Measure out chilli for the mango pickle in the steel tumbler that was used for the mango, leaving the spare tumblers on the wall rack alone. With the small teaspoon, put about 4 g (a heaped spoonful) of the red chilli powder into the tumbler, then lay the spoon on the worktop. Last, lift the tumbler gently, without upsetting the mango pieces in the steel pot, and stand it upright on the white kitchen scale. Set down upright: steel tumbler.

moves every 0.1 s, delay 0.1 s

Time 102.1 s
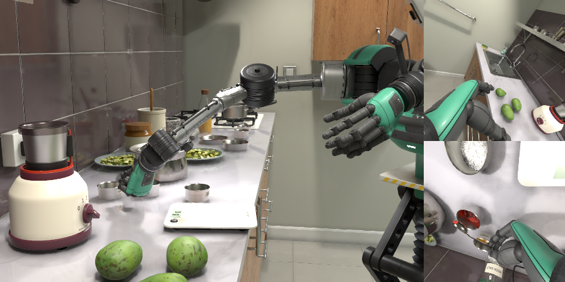C511 R441587565428510568510599496000t515541624i523553625m506553625r490543555l478542551e531524579 L555535467413543525521485597096t515512623i521394624m504394625r487393622l472396602e646562430

hold
hold
hold
hold
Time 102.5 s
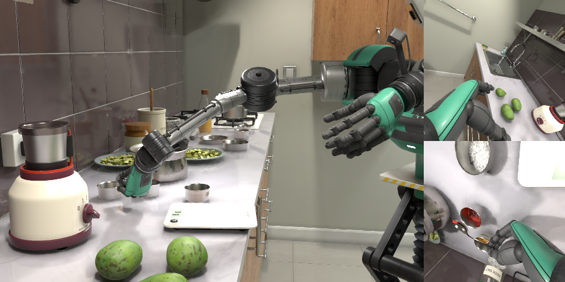C511 R441587564429510569515599502000t515541624i523553625m507553626r490543555l478542551e531527573 L555535467413543525521485597096t515512623i521394624m504394625r487393622l472396602e646562430

hold
R501498500498498499500
R502497499494496498500
R503495499490493496500
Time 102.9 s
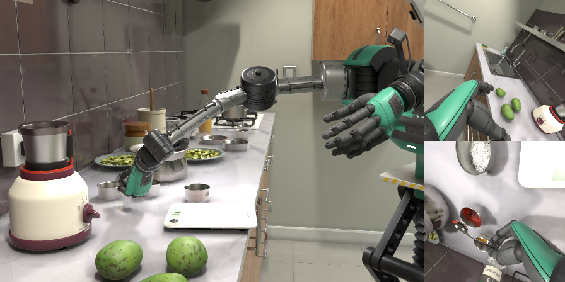C511 R441587564428512568516599500000t515541624i523553625m507553626r490543555l478542551e531526573 L555535467414543525521485597096t515512623i521394624m504394625r487393622l472396602e646562430

R504494498486492495500
R504493498484491495500
R504493497484490495500
R504494497484490495500
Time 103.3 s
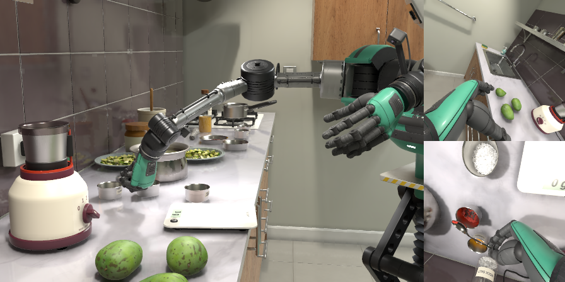C511 R442585563422528555523596484000t515541624i523553625m507553626r490543555l478542551e532521586 L555535467413543525521485597096t515512623i521394624m504394625r487393622l472396602e646562430

R503493497484490495500
R503494498484491494500
R503494498484490494500t502516494
R504494498484490495500
